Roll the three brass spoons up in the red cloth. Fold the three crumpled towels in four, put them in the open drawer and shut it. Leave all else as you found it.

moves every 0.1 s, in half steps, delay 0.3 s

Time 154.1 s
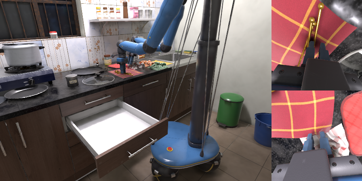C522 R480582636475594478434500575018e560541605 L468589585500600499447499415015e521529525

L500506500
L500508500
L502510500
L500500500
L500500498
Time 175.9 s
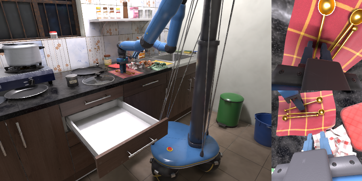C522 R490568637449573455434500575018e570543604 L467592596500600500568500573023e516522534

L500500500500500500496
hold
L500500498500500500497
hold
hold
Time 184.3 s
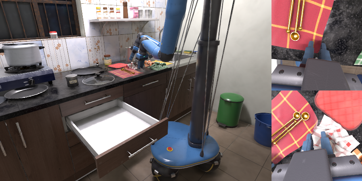C522 R481573642455589494491502600022e570543600 L504583596483596523580500560019e544541510

R490510497495532488500 L502508500
R490508497495532488500 L502506500
R492508497495532488500 L502506498
R492508495493532489500 L502506498
R492508495493532489500 L502506500
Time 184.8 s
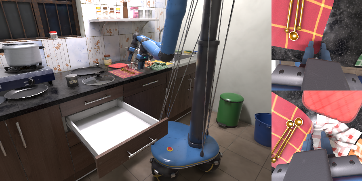C522 R478576642467594506524502597022e564542601 L505585596482596523579500561019e545541509

R492508495493532489500 L502506500
R492508495493532489500 L502506500
R492506495493532489500 L502506500
R494506495493532489500 L500506500
R491508493493532489500 L500506500
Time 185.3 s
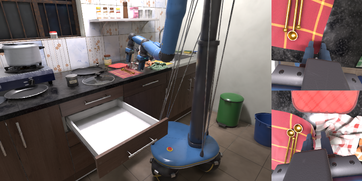C522 R476578641479597508550504586022e558541603 L505587596482596523579500561019e545541509

R491508493493532489500 L502506500
R492506495495530488500 L502506500
R494506495495528488500 L502504500
R496504496495518494500 L500502500
R498500498498506498500
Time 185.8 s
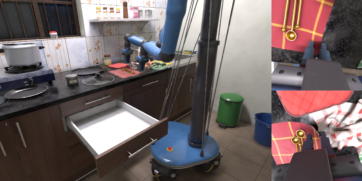C522 R473580640492600506575502566022e551538605 L506588596482596523579500561019e545541509

hold
hold
R503512506 L500504500502498500500
R503524510 L498510498
R501524508 L500512498
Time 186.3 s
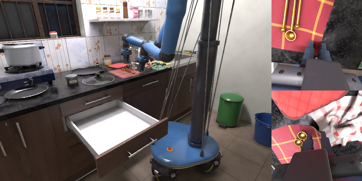C522 R472581639497600504582500558022e547537606 L506589596482596523579500561019e545541508

R498518504 L500508500
R500516500 L500508500
R500514500 L500506500
R500508500
hold
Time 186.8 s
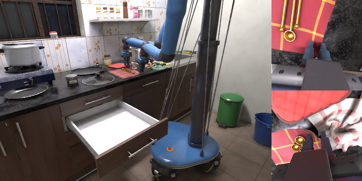C522 R473587641497600504582500558022e547537606 L505592596482595524579499561019e545542508

L500500500
hold
R500500498500500500477
hold
hold
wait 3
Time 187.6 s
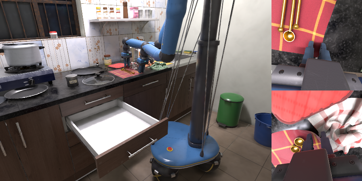C522 R472588640497600504582500558022e547537606 L505592596482595524579499561019e545542508

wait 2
L500502500
hold
L500504500
L500506500
hold
R500500502
L500504500500500500497
L498504498
L496506496500500500493
L496506496
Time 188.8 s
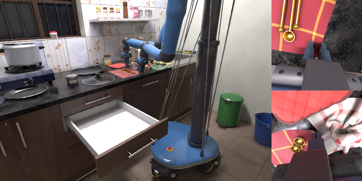C522 R473588641497600504582500558001e547537606 L505592596482595524579499561019e545542508

L496506496498500500491
L498506496
L496506496500500500497
L495506494
L495506494
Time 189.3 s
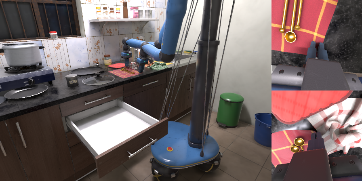C522 R473588641497600504582500558001e547537606 L505592596482595524579500561009e545542508

L495506494
hold
hold
hold
hold
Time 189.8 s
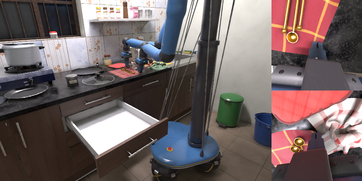C522 R473588641497600504582500558001e547537606 L504592595482595524579499561003e545542507

R496494496502500498500 L497502494500500498500
R493490493504498496500 L497496492502500496500
R491490491504498496500 L497492494502500496495
R491490491503500494500 L497488494503500494500
R489488491507500493500 L494484495507500491500
R487488489509500493500 L489484491511500487500
R487490489509500491500 L487484491511500485500
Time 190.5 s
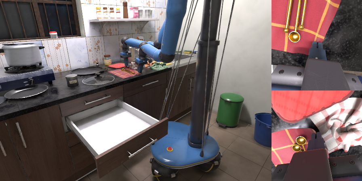C522 R471586639499600506581497558001e545536606 L503591594484596525579497561002e545542506

R487488489509500491500 L487486491511500485500
R491492493508500495500 L494492495507500491500
hold
hold
hold
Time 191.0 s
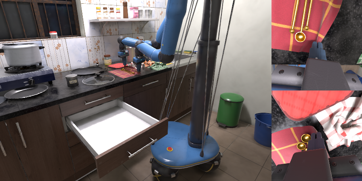C522 R467583636507599515581486558001e539534604 L500587592496594534577481560002e544542504

L500498500
hold
hold
R494498499504500498500 L496496496505502494500
R490496497506500495500 L492494495509502487500
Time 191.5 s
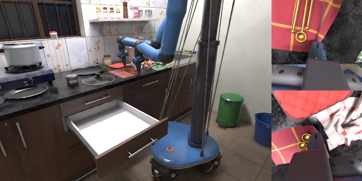C522 R468583636507599515581485557001e539534604 L500587592496594534578481560002e544542504

R486494495508498495500 L489492493511502485500
R486496495508498495500 L489490493511502485500
R486496495508500495500 L489490491511502487500
R488496495508500495500 L489492491511502487500
R485502493511498493500 L487496491511502485500
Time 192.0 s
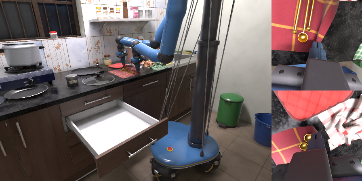C522 R466582636510598519580481557001e537532604 L499586591504592540576472558002e542542503

R483506493515498491500 L485502489513502485500
R481508492515498491500 L483506487513502485500
R481508490515498491500 L483506487511502485500
R485510491513498493500 L487508489511502485500
R487512493511498493500 L491510491511500483500
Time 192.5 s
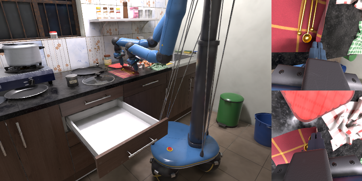C522 R461583634516594529578470555001e530529602 L495584588517585549572455552002e540542502

R490514495511498493500 L491510493511500483500
R492512495511498493500 L491508493511500485500
R494508497 L494504495
R498502498502498500500 L498502498
L502500500500500500500
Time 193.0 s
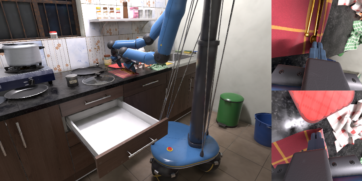C522 R457587632523588542573456552001e521522598 L491587585532575558564438545002e535541501

hold
hold
hold
R498500498 L498502496502500498500
R498502496 L495502492504500496500
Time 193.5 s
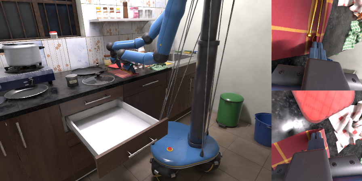C522 R456587632524587544572454552001e521522598 L491587585533573560562435544002e535541501

R496502496 L493502493503500494500
L495502494501500494500
R498502498500500498500 L498500496
hold
R500498500
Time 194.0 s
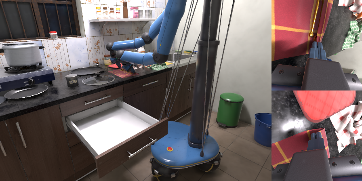C522 R456588631524587544572454552001e520521598 L490588584535571561560433543002e534541501

hold
R502498500500500500513 L500500500502500500513
hold
R500500500
hold
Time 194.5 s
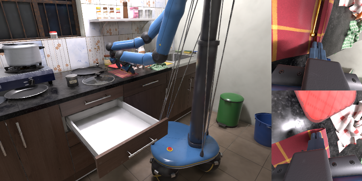C522 R456588631524587544572454552001e519520598 L489588583536570561560432543002e534541501

hold
hold
R500498500 L500496498498500502500
R495488494498502504500 L493488493495500506500
R491478489495502506500 L487480487491500513500
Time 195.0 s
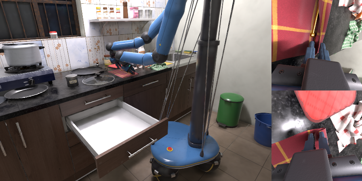C522 R456588631524587544572454552014e519520598 L489588583536570562559432542015e534541501

R491476487493500507500 L484478483489500515500
R491476487491502509504 L486478483489500517504
R490480483489502513500 L484480483488502519500
R488482479489500515500 L481482484486500519500
R488484475487500517500 L479484484486500519500
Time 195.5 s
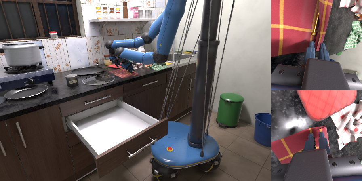C522 R454584629521589541574458553014e520521598 L487584581530576558565439546015e535541501

R488486475487500517500 L481486484486500521500
R490486475487500517500 L481484484486500521500
R490486477489500517500 L483484483486500519500
R493490487493500511500 L489490491491500511500
hold
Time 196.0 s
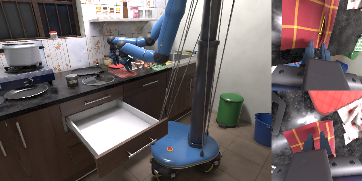C522 R451579623508595530579476556018e526526597 L481580576514587547575459553019e536542501

hold
hold
R483512493496496502500 L487508491495500510500
R467522485493492507500 L476518482490500521500
R460524483493490511500 L474522480488500525500
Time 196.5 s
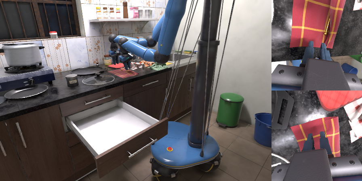C522 R449577620500597525581486557018e528528597 L479578574506591541578470555019e536542501

R460524483493490511500 L474522480488500525500
R460524483491490511500 L472520482488498523500
R462524483491490511500 L474522482488498523500
R475534490 L483532485493500515500
R489540493 L491540491
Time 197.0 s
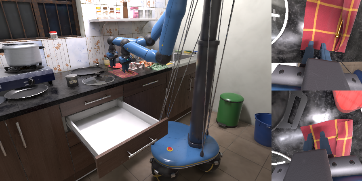C522 R440583616491598518577495564018e524524597 L472583569488594532582491557019e540542499

R498530496 L496530496
R498514500 L500516498
R500506500 L502508500
R502506500 L502506500
hold
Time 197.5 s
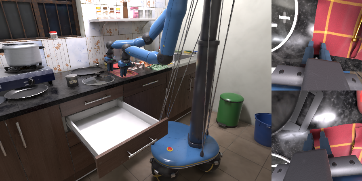C522 R435592614487598515575499566018e521522597 L469591567480594528582500558019e541543498

hold
hold
hold
R500502500 L500502500
R500504500 L498504502
hold
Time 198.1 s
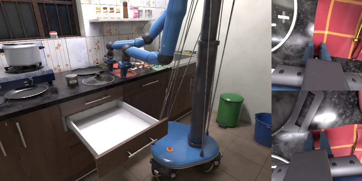C522 R435593614487598515575500566018e521522597 L469592567480594528582500558019e541543498

hold
L500504500
R500506502500500500497 L500504500500500500496
L500506502
R502506504500500498493 L502506504498500500492
R504504504
R504506504500500500491 L502504504500500498497
R505506506500500500497 L504506504
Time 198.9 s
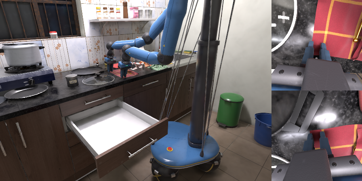C522 R435593614487598515575500566018e521522598 L469592567480594528582500558019e541543498

R505506506500500500497 L504506504500500500497
R504506504
R504506504500500498495 L504506502
R505506506 L504506504
L504506504
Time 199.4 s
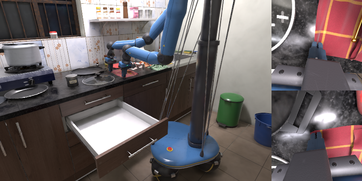C522 R436593615487598515575500566003e522523598 L470592568480594528582501558002e541543498

R504506504
hold
R502508502
hold
hold
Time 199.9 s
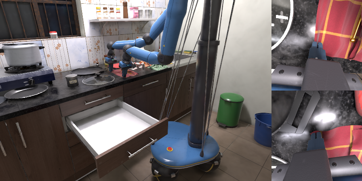C522 R436593615487598514575500567001e522523598 L470592568479594528582501558002e541543498

R504496504500502502500 L506496503
R508486505496504504500 L511488507500498496500
R511482507495504506500 L513482511
R513482511494504505500 L517482511502500500500
R515484511496502504500 L517482511
R515484509496502504500 L517484511
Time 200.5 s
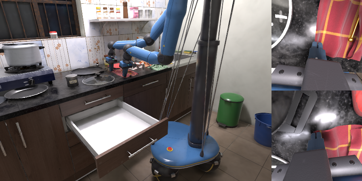C522 R437591616486598514576502565001e525525598 L471591569480594528581500558002e542543498

R515486511494502503500 L517484513502500502500
R513488511494502503500 L515488513
R509492507 L509492507
hold
hold
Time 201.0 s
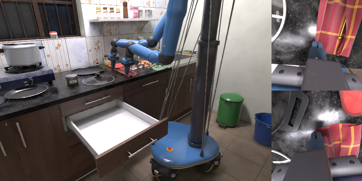C522 R442587619482598509577509563001e532530600 L476586572480593529581499558002e543543498

hold
hold
hold
hold
hold
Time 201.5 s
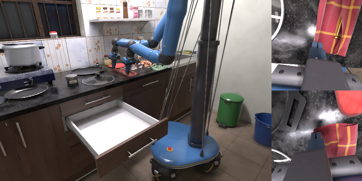C522 R442586620481598508577510563001e532530601 L477585573480593529581499558002e543543498

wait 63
R509494507496502500500 L509494507
R517488515494502503500 L519490514498500502500
R519488516492502503500 L521488516
R519488516492502503500 L523488516
R519488516492502503500 L521486516498500502500
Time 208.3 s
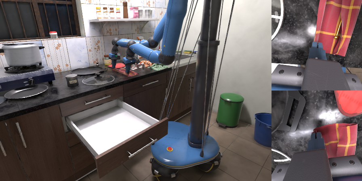C522 R443586620481598507578510562001e533530601 L478585574480593529581499558002e543543498

R519488516492504503500 L521488516
R519488516494504503500 L521488516498502500500
R519490516494502503500 L521488516
R519496516492500505500 L521494516498500502500
R521502516493500507500 L521502516496500502500
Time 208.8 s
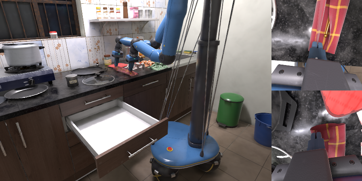C522 R449582625478598500579518559001e539534604 L485581579478593528581502558002e544543500

R521504514493502507500 L524506518496500500500
R519504514493502507500 L524506518496500500500
R519504516493500507500 L521506516496500502500
R519504516493500507500 L521504516
R521504514493500507500 L524504518498500500500
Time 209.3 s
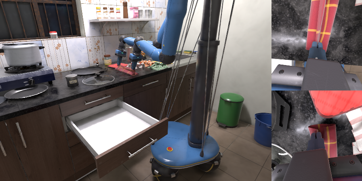C522 R454581629474596494578525557001e544536605 L490581583477594525582505558002e545543501

R519504514493500507500 L521506516496500500500
R517510515492500505500 L519512514496500502500
R517516513492500505500 L517516513496500502500
R517518511493500507500 L517518513496500500500
R515518511495500506500 L517518513496500500500
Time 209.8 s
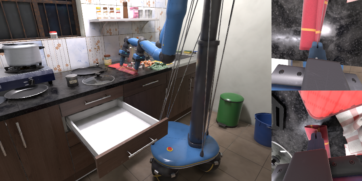C522 R460583634467593487576535554001e551538607 L497583588475594522581508558002e546542504

R515518511494500505500 L517518513496500500500
R515516511492498505500 L515516511496500500500
R509510507 L508510505
L502502502
hold
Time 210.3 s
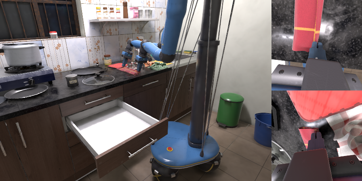C522 R464588637463591481575541552001e555539607 L501588591474595518581511558002e546542507

hold
hold
hold
hold
hold
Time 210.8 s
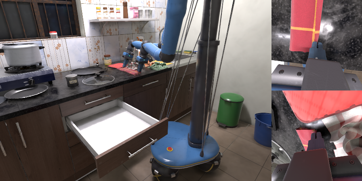C522 R465589637462590479574543552001e556539607 L502589592474595518581512557002e546542508

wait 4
R506502503 L504504502
R513506507 L508508505500500502500
R513508507500500502500 L511508507
R511508507 L508506505
R508504505 L504504504
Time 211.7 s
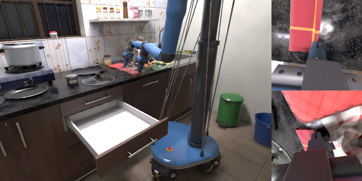C522 R466589638462590479574543552001e556540607 L502590592474595518581512557002e546542508

L502502502500498500500
hold
hold
hold
L500498500
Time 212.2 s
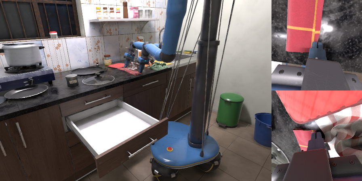C522 R468591639461590479573544552001e558540607 L504591594473595517581512558002e546542508

R500500500500500500512 L500498500500500500511
hold
hold
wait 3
R500496500 L500498500500500498500
R506486505503500494500 L505484508503502492500
